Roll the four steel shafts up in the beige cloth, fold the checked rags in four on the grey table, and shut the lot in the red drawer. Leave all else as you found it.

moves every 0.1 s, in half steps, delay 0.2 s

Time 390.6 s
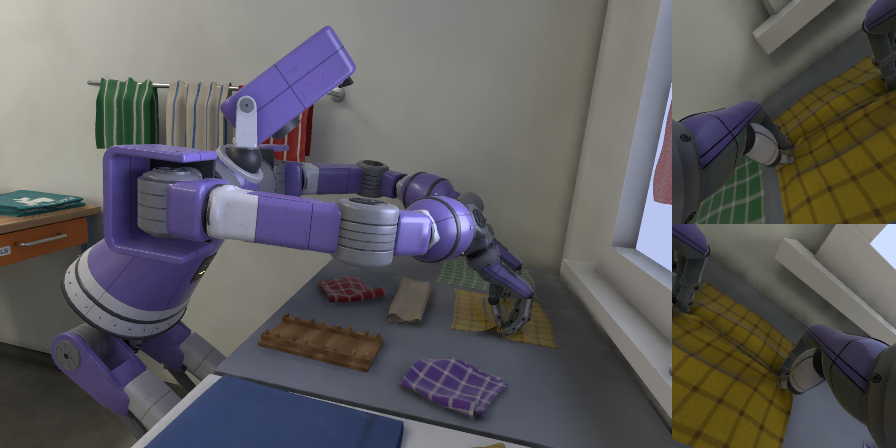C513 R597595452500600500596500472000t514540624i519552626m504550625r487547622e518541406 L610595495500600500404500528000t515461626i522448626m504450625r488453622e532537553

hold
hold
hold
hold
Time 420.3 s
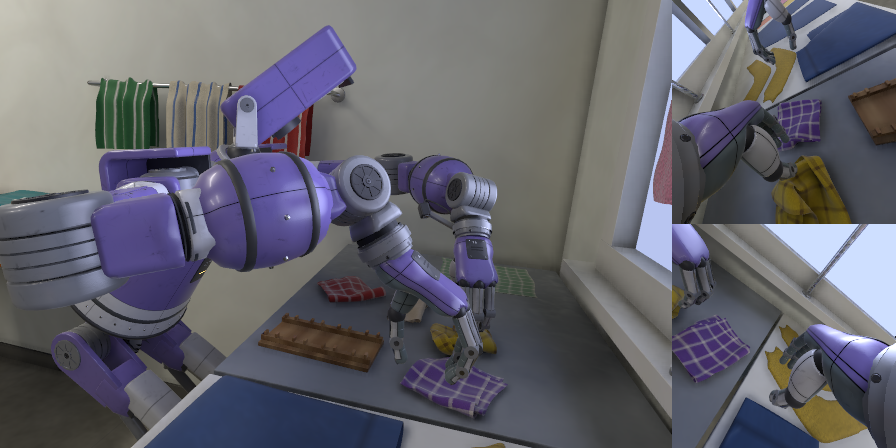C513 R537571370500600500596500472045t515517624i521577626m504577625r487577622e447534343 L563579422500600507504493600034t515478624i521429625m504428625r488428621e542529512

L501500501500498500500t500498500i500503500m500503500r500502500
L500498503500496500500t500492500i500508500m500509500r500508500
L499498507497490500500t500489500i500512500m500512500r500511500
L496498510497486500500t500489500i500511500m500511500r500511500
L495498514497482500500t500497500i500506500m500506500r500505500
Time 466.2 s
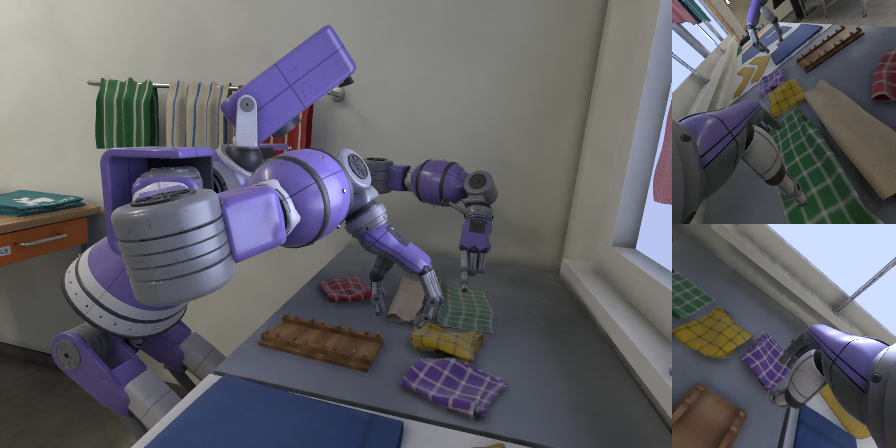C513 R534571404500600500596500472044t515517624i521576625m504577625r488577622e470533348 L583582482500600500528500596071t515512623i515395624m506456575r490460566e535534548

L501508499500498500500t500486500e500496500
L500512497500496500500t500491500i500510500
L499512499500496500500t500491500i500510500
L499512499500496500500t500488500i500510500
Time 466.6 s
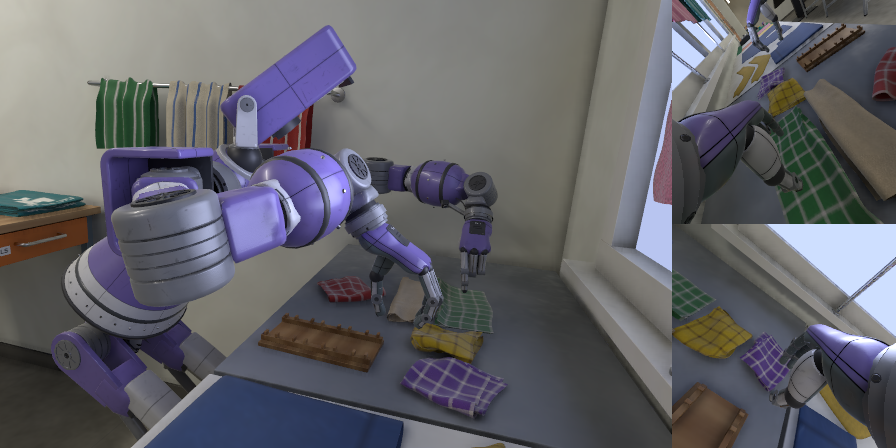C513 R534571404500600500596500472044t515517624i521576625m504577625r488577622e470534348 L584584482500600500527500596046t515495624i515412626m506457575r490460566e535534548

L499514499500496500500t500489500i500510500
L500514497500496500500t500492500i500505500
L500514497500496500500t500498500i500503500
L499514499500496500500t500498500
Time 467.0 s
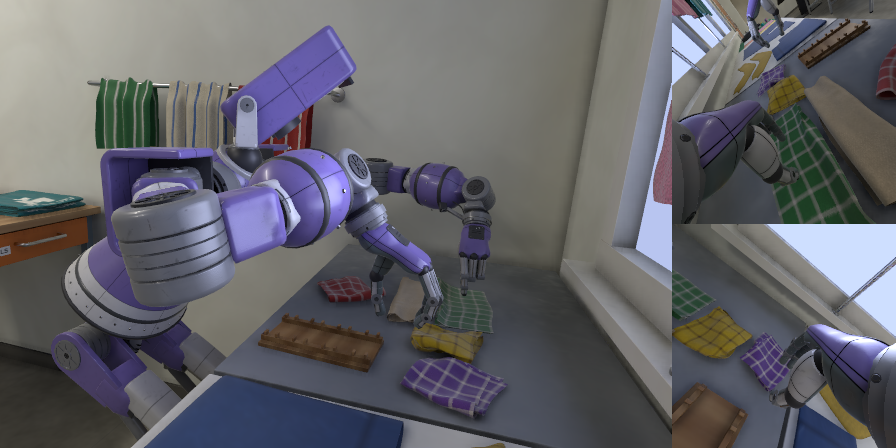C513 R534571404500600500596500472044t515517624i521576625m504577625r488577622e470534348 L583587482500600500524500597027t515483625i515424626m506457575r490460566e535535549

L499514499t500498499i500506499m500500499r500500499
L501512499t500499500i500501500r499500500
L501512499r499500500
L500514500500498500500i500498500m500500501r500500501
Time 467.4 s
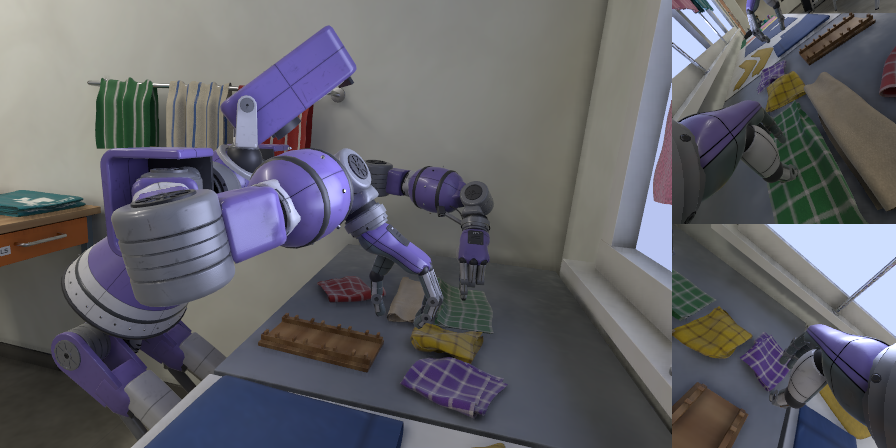C513 R534571404500600500596500472044t515517624i521576625m504577625r488577622e470534348 L583589482500600500522500598023t515481624i515428625m506457574r490460566e534536549

L500514500r501500500
L500514500
L500514500
L500514500
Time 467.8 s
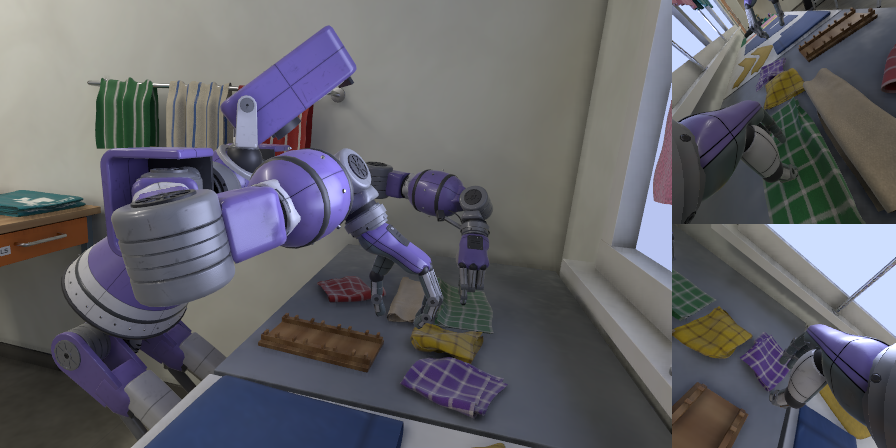C513 R534571404500600500596500472044t515517624i521576625m504577625r488577622e470534348 L583592481500600500521500598025t515481625i515426625m506457575r490460566e534537549

L500512500
L500512500
L500510500
L500508500
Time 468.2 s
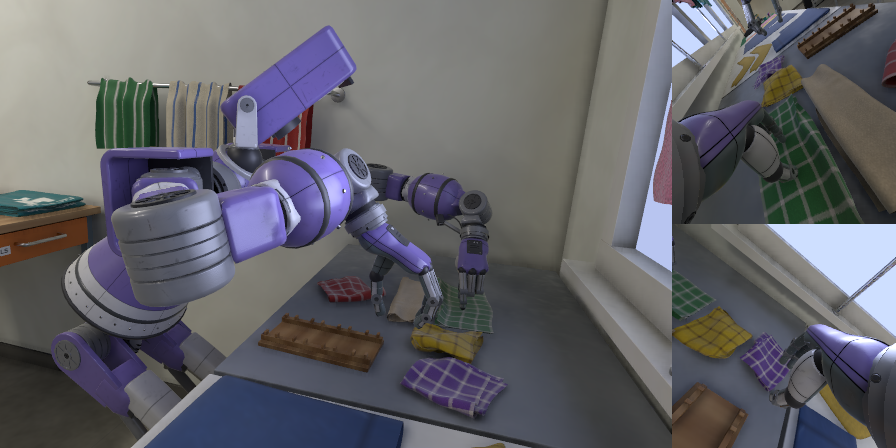C513 R534571404500600500596500472044t515517624i521576625m504577625r488577622e470534348 L583595481500600500521500598025t515481625i515426625m506457575r490460566e534539549

hold
L500506500
hold
Lt500499499
Li499500500
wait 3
Li500499500
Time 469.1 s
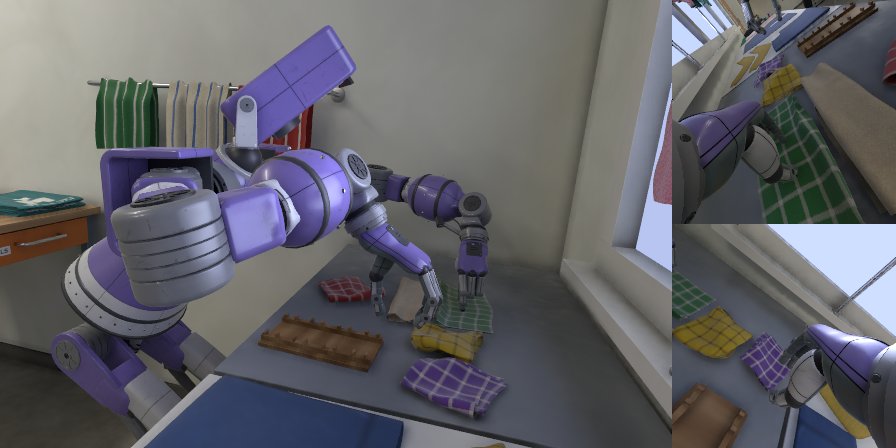C513 R534571404500600500596500472044t515517624i521576625m504577625r488577622e470534348 L583595481500600500521500598024t515481624i515426625m506457575r490460566e535539549

hold
Lt500498500i500502500
Lt500496501i500504501
hold
Lt500496500i500505500
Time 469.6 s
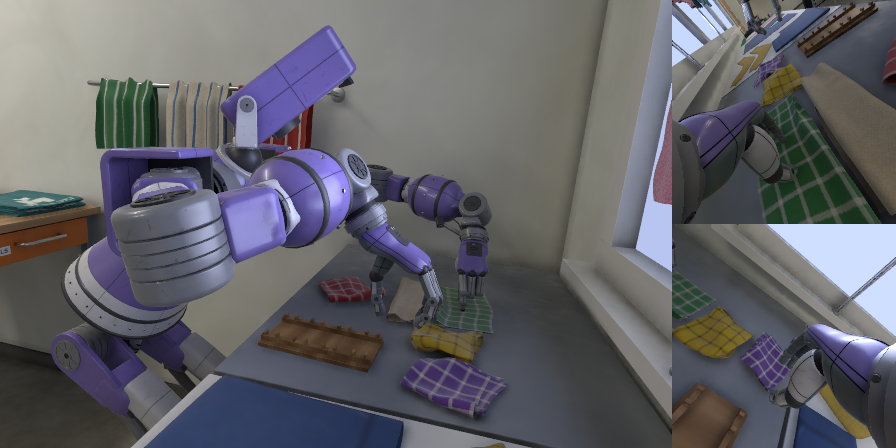C513 R534571404500600500596500472044t515517624i521576625m504577625r488577622e470534348 L583595481500600499521501598022t515479624i515427625m506457575r490460566e535539549

L500508503t500495500i500507500
Lt500495500i500508500
Lt500496500
Lt500495500i501508499
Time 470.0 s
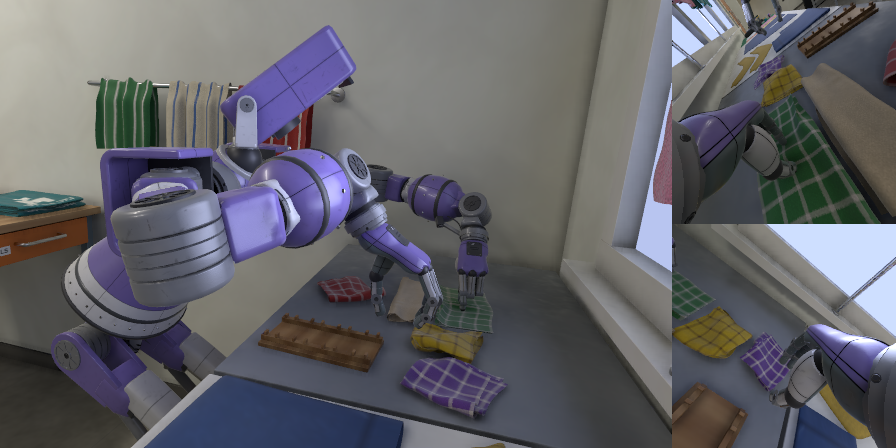C513 R534571404500600500596500472044t515517624i521576625m504577625r488577622e470534348 L583595481500600499521501598015t515474625i515432626m506457575r490460566e534539549

Lt500495500i501509499
hold
Lt500495500i501506500
Lt500495500i501505500
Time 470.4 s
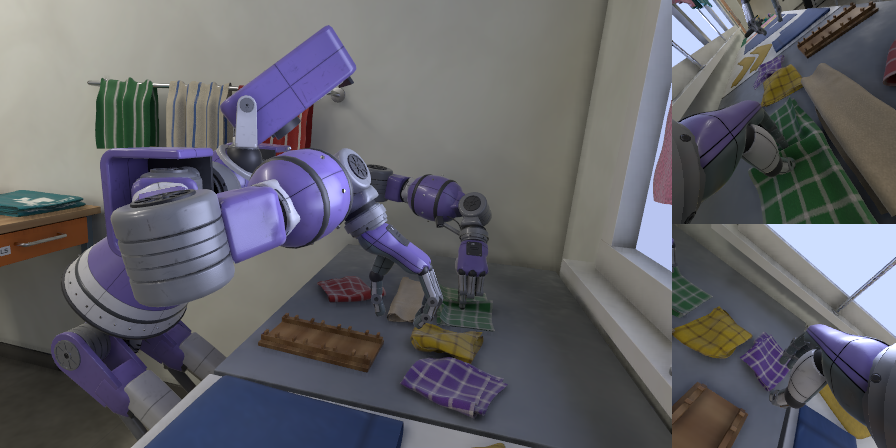C513 R534571404500600500596500472044t515517624i521576625m504577625r488577622e470534348 L583595481500600499521501598005t515469625i516441625m506457575r490460566e534539549

Lt500495500i501505500
Lt500494500i500506500
Lt500494499i500506499
Lt500493499i501506498
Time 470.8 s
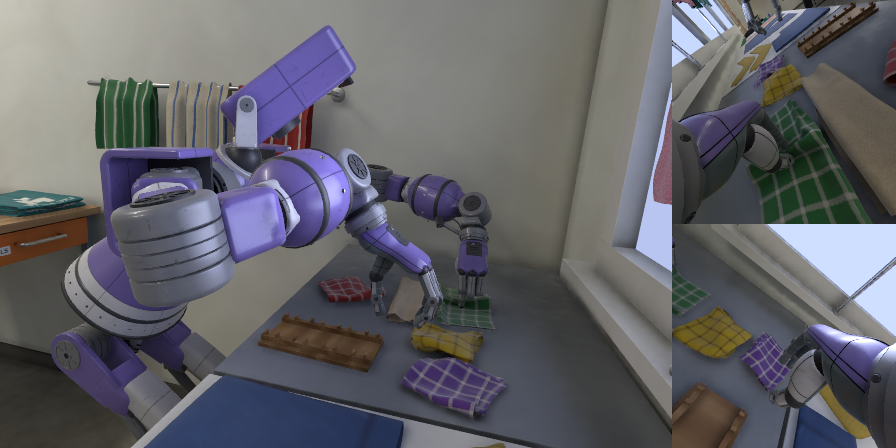C513 R534571404500600500596500472044t515517624i521576625m504577625r488577622e470534348 L583595481500600499521500598000t515465625i516445626m506457575r490460566e534539549

Lt500492499i500502499
Lt501494498i501506498m500500499
Lt502483494i503517494m500500497r500500498
Lt504474488i505528487r500500497
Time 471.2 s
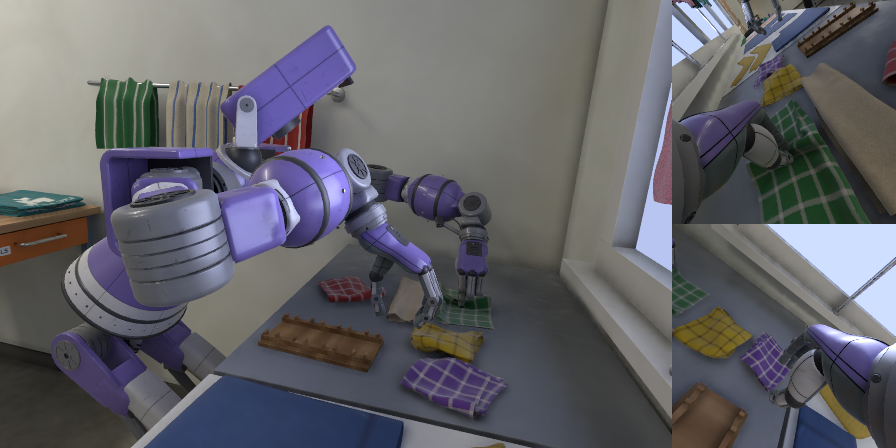C513 R534571404500600500596500472044t515517624i521576625m504577625r488577622e470534348 L583595481500600500521500598000t514462625i516446626m506457575r490460566e534539549

Lt504470486i506530485m500500497
Lm500500497r500500497
Lm500500497r500500497
Li506530485m500500497
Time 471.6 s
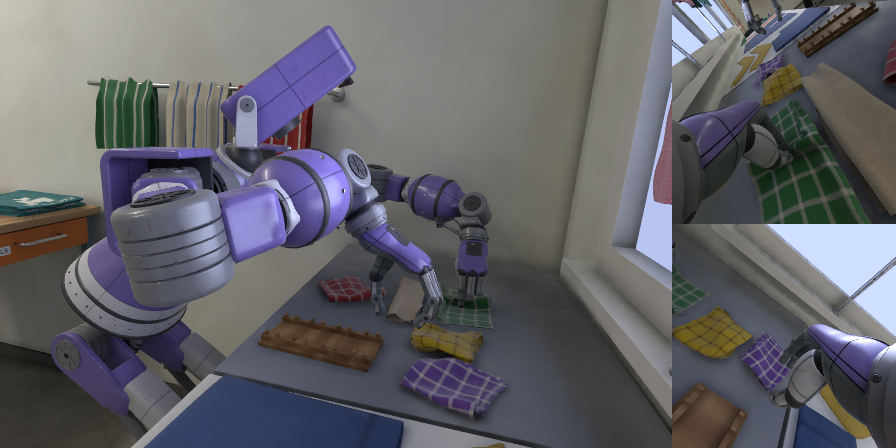C513 R534571404500600500596500472044t515517624i521576625m504577625r488577622e470534348 L583595481500600500521500598000t514462625i517448626m506457571r491460563e534539549

Lm500500497r500500497
Lm500500497
Lm500500497r500499497
Lm500500497
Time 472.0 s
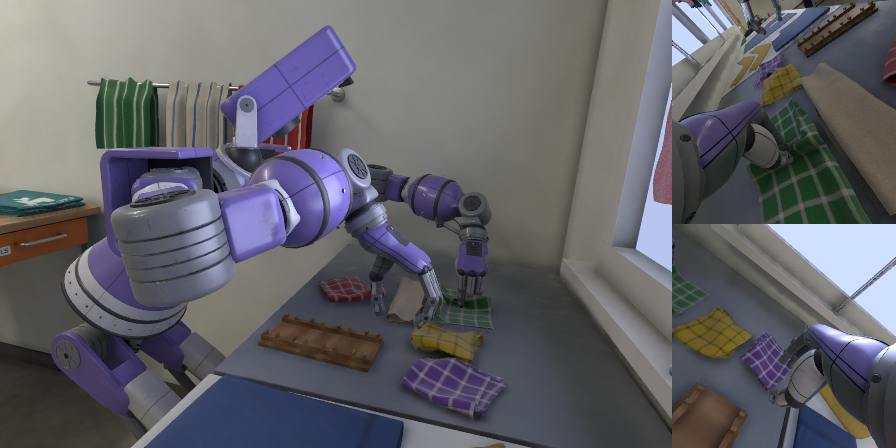C513 R534571404500600500596500472044t515517624i521576625m504577625r488577622e470534348 L583595481500600500521500598000t514462625i517449626m506457567r491460559e534539549

L501504501r499499498
L501500501m500499498r499499499
L501492501
L499484501m500499499r500499499e497486503
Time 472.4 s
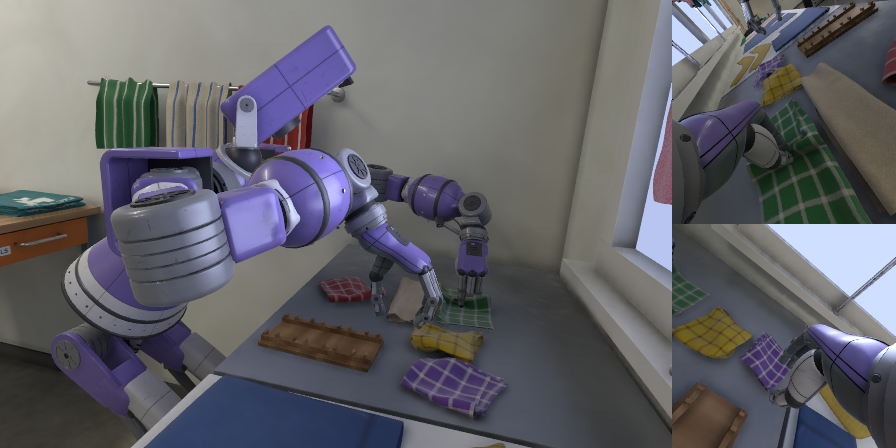C513 R534571404500600500596500472044t515517624i521576625m504577625r488577622e470534348 L583595481500600500521500598000t514462625i517449626m506456564r490458557e535539549

L500474500r500499499e499482501
L500468500e499480501
L500462500
L501456501
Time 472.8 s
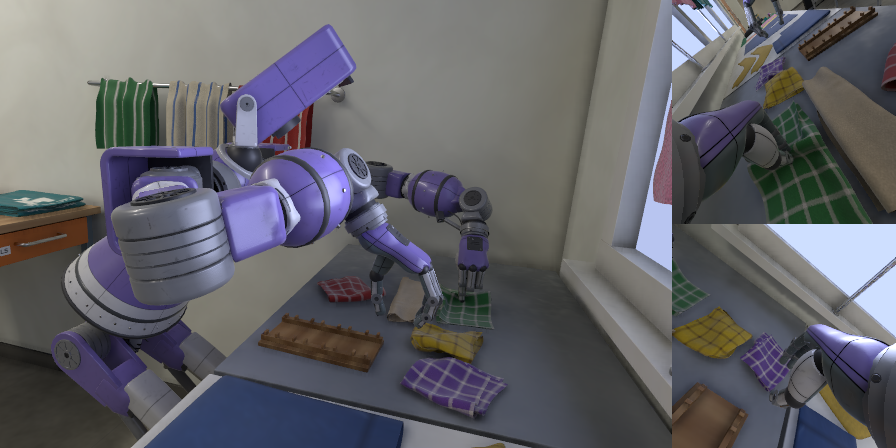C513 R534571404500600500596500472044t515517624i521576625m504577625r488577622e470533348 L583591482500600500521500598000t514462625i517449626m506455563r490457556e534536549

L504454504500498500500
L509452508500496500500
L510454513500494500500
L514456517500492500500
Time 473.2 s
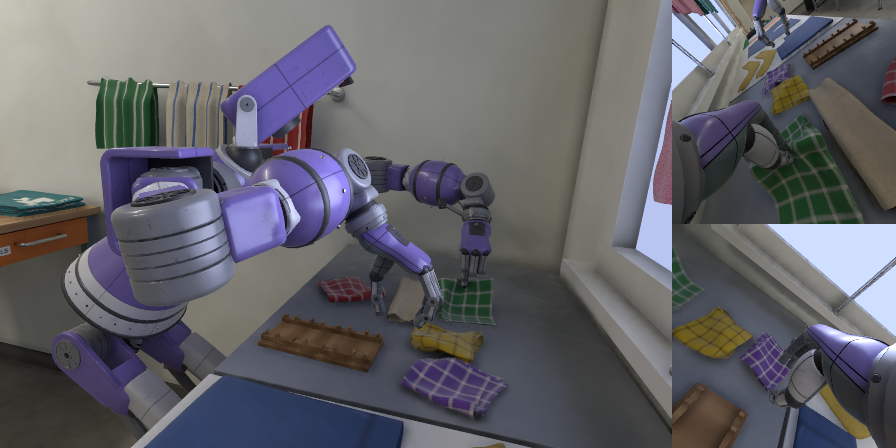C513 R534571404500600500596500472044t515517624i521576625m504577625r488577622e470533348 L584581482500600500520500598000t514462625i517449626m506455563r490457556e534532549

L517458520500490500500
L519460521500490500500
L519462524500488500500
L522466527500488500500e500480500
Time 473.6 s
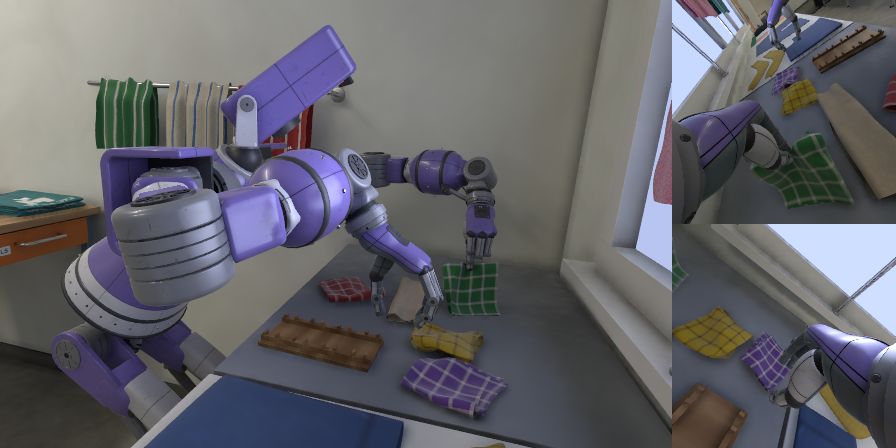C513 R534571404500600500596500472044t515517624i521576625m504577625r488577622e470533348 L587572486500600500513500599000t514462625i517449626m506455563r490457556e533529550

Re499496499 L526470531500488500500e496478499
L526474534500488500500e497486500
L527480535500488500500
L526488534500488500500
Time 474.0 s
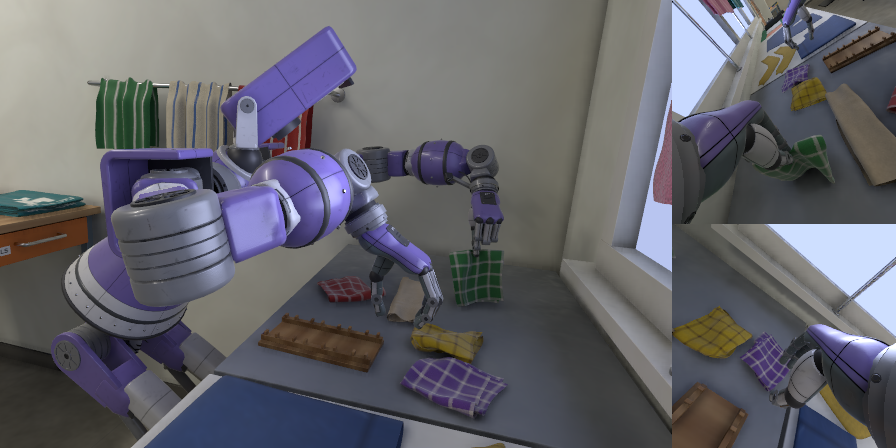C513 R534571404500600500596500472044t515517624i521576625m504577625r488577622e470533348 L592566492500600500505500600000t514462625i517449626m506455563r490457556e533526550

L525490532501488501500
L520492528501490499500
L516494521501494499500
L513494515500494500500
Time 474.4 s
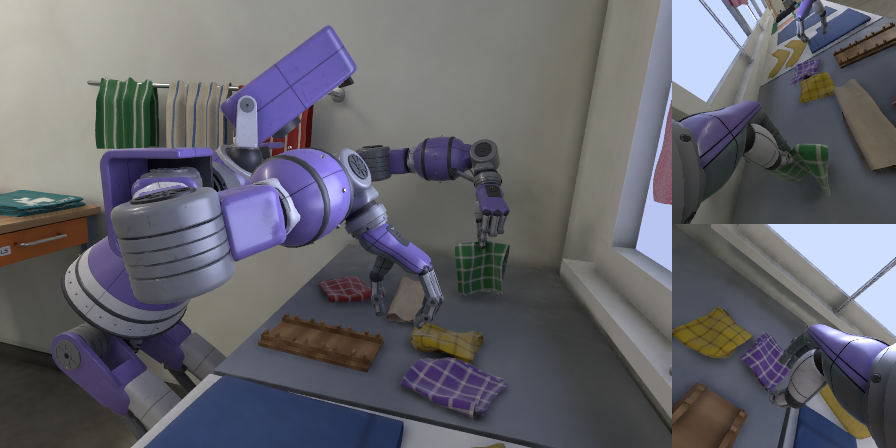C513 R534571404500600500596500472044t515517624i521576625m504577625r488577622e470533348 L597564499500600500497500600000t514462625i517449626m506455563r490457556e533525550

L509496511
L506498508t505469486
L504500504501498499500
hold
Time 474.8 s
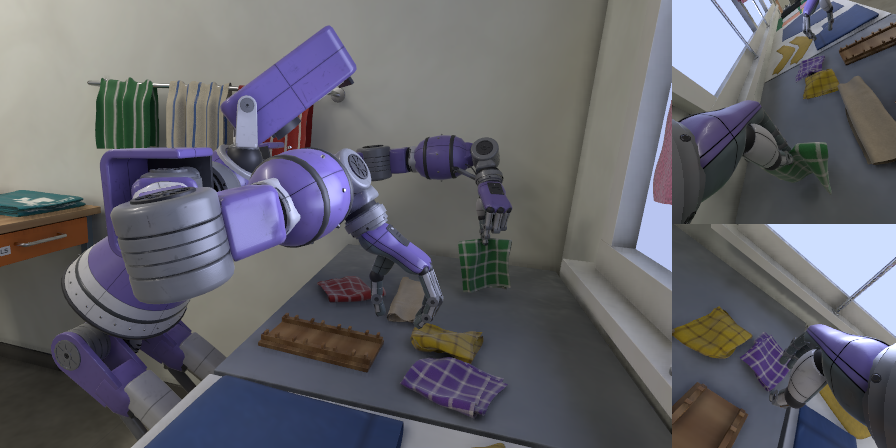C513 R534571404500600500596500472044t515517624i521576625m504577625r488577622e470533348 L599563501500600500494500600000t514462625i517449626m506455563r490457556e533525549

L500500500500500500500
hold
hold
hold
